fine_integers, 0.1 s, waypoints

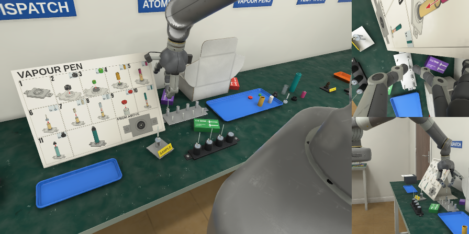R 632 -224 930, 12 2 -99, 87 -49 9, 10, tips 0 -18 176, 30 124 157, 0 15 178, -30 124 157. Camera 111 259 1354, 55 -56 -61, -68 -73 6
63233,-22414,93016,26696,15707,1759,952,0,-1772,17609,3034,12437,15692,0,1511,17818,-3034,12442,15689

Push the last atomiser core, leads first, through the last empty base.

63231,-22411,92995,26665,15682,1733,974,0,-1709,17590,3034,12409,15738,0,1496,17787,-3034,12406,15723
